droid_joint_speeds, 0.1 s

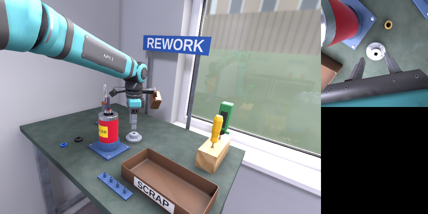R joints -36 14 92 0 73 50, 652 434 861, 0 0 -100, 23 97 0, 54. Camera 415 -178 1168, 49 81 -32, 87 -49 9

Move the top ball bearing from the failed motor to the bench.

[-0.06, -0.21, -0.02, -0.01, 0.24, -0.61, 0.51]
